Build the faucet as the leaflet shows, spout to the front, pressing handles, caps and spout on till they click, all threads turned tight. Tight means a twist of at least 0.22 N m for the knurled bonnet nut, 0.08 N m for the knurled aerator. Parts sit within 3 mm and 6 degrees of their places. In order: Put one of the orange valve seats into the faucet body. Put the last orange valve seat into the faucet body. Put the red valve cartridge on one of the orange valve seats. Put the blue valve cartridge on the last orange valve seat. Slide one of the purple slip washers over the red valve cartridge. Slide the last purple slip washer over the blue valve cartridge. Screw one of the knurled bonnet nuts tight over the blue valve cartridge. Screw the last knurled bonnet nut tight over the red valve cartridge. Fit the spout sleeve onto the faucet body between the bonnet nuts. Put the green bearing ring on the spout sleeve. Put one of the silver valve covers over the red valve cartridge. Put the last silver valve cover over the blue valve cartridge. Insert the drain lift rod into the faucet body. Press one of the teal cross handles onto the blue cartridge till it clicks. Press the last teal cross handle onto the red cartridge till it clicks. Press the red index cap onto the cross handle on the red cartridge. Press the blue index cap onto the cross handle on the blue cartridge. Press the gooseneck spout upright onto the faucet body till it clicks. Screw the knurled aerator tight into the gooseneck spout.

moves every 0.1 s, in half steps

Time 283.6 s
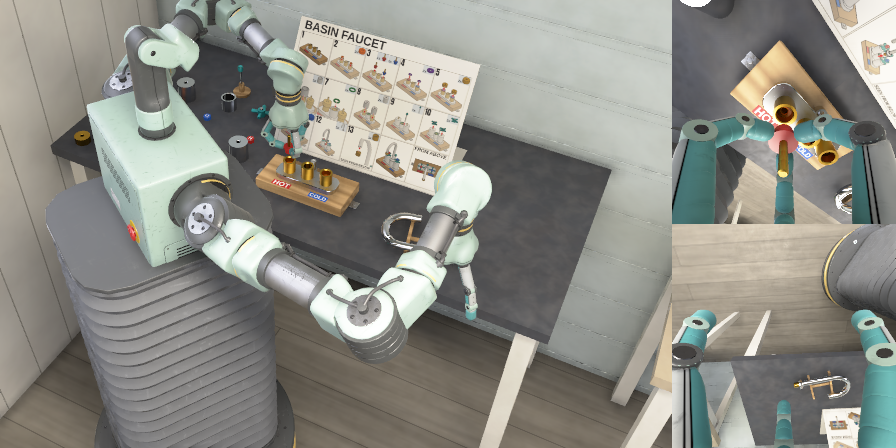C545 R560772491500600500449500586142t500418647i571541647m429541647e522733435 L484811630500600500562500578024t500519632i518491632m482491632e433738677

hold
L498504503
L497514508
L497528510m504504497
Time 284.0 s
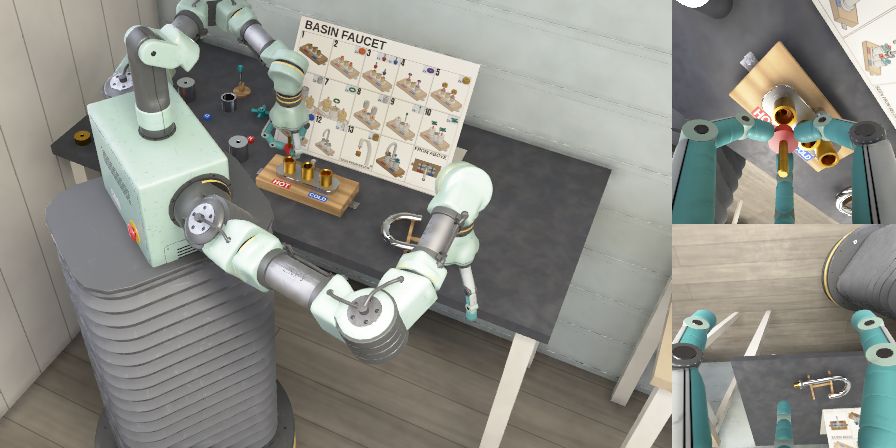C545 R560772491500600500449500586142t500418647i571541647m429541647e522733435 L484812630500600500562500578024t500519632i518491632m482491632e433739677

L496536509
L496536505
L496528502
L497518500
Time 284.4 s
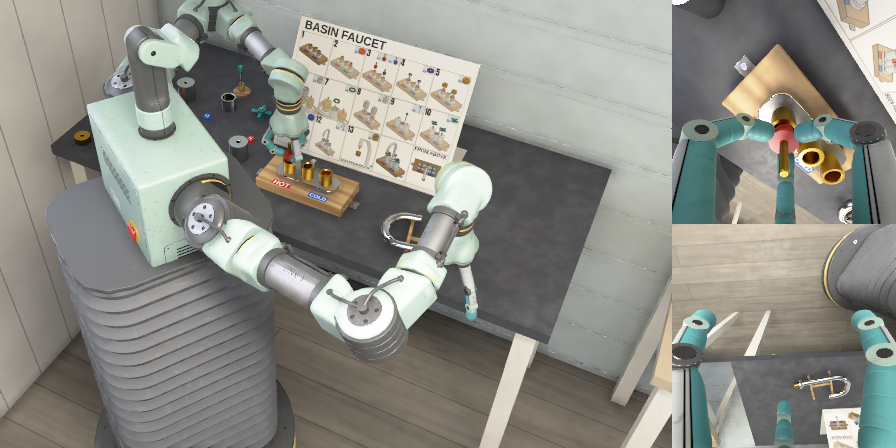C545 R560772491500600500449500586142t500418647i571541647m429541647e522733435 L483818631500600500562500578024t500520632i518491632m481492631e433742678

L497508500
hold
hold
hold
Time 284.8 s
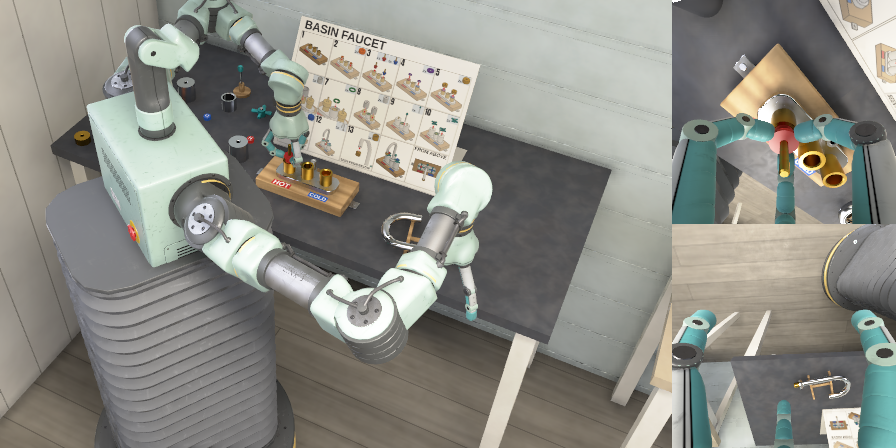C545 R560772491500600500449500586142t500418647i571541647m429541647e522733435 L484819631500600500562500578024t500520632i518491632m481492631e433743678

L497498500
hold
hold
hold
L496498502
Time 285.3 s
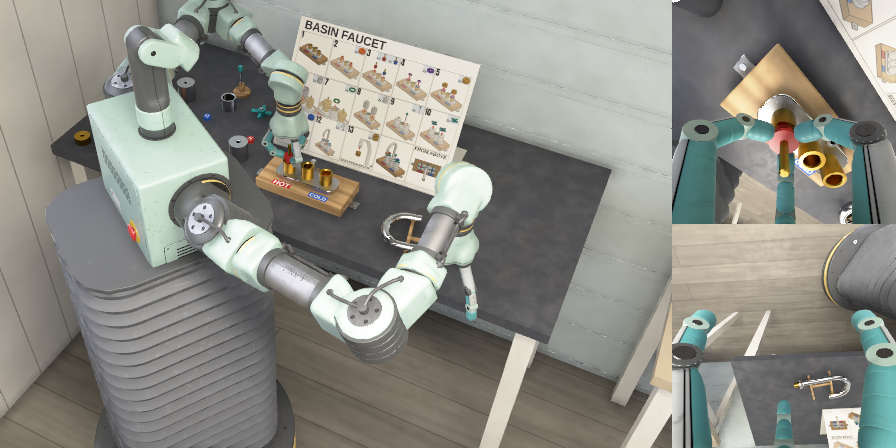C545 R560772491500600500449500586142t500418647i571541647m429541647e522733435 L483819631500600500562500578024t500520632i518491632m481492631e433743678

hold
hold
L496504502
L496508502t500498499i496502498m504502498
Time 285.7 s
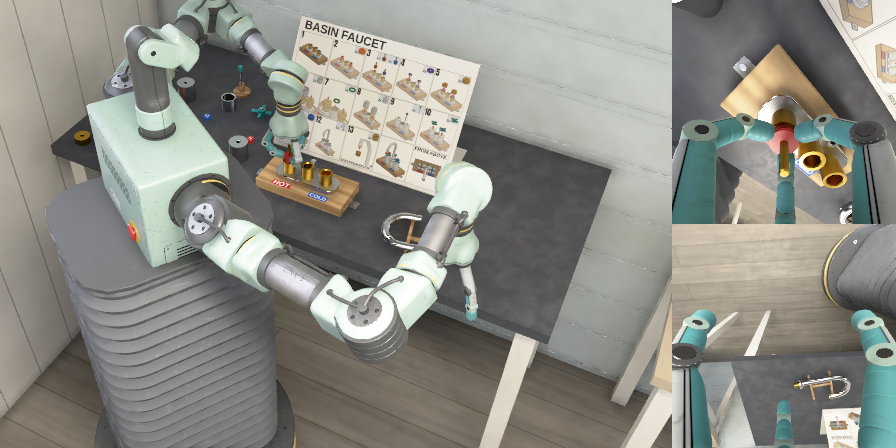C545 R560772491500600500449500586142t500418647i571541647m429541647e522733435 L483819631500600500562500578024t500520632i518491632m481492631e433743678

L496508502t500499499i499501499m501501499
Lt500501500i501500500m499500500
Lt500502500i502499500m499499500
Lt500504500i503498500m498498500
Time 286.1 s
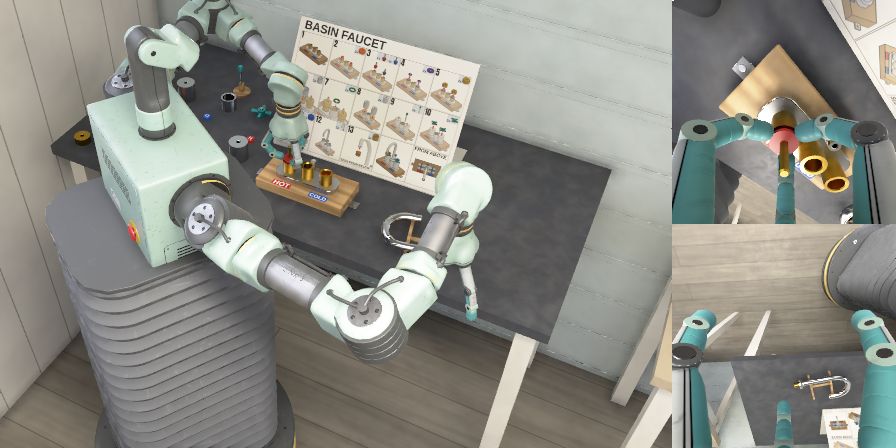C545 R560772491500600500449500586142t500418647i571541647m429541647e522733435 L483820631500600500562500578027t500521632i519491632m479491632e433744678

Lt500505500i504498500m497498500
hold
Li502499500
Li501498500m499498500
Lt500501501m500498501
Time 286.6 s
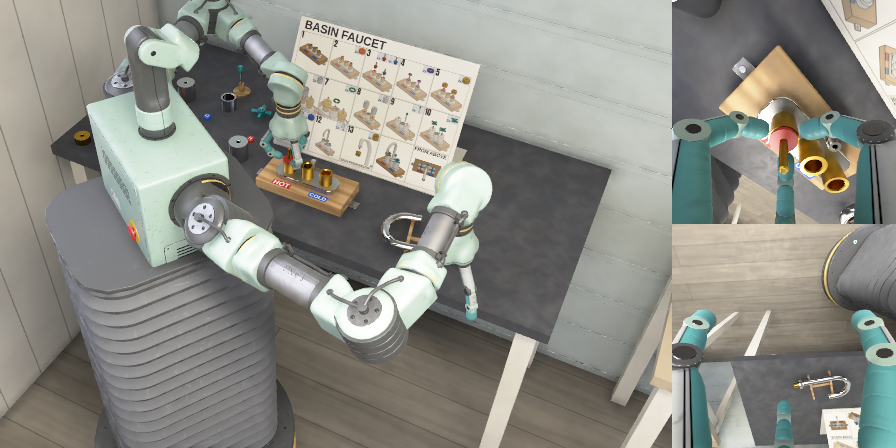C545 R560772491500600500449500586142t500418647i571541647m429541647e522733435 L483820631500600500562500578036t500526632i523488632m477488632e433744678

Li501498501
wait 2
L498460499t500502500i502499500m498499500e502470497
L494424501
L480408510
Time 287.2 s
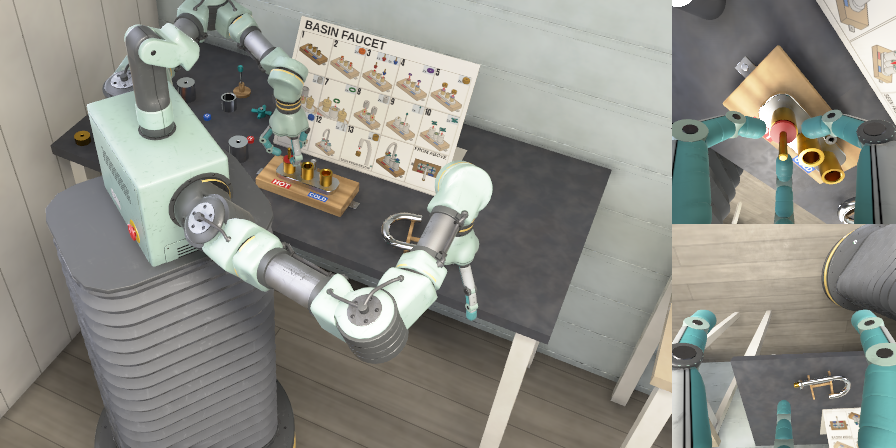C545 R560772491500600500449500586142t500418647i571541647m429541647e522733435 L483815631500600500562500578040t500528633i524486633m476486633e433740678

L460424520m499499500
L439450534
L427470542
L431486540
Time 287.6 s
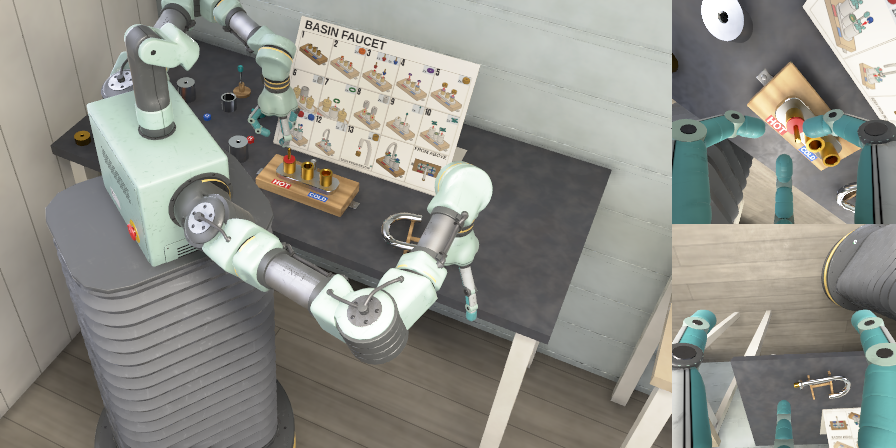C545 R560772491500600500449500586142t500418647i571541647m429541647e522733435 L475805636500600500562500578042t500529633i525486633m475486633e421734680

L446492531
L467496517
hold
hold
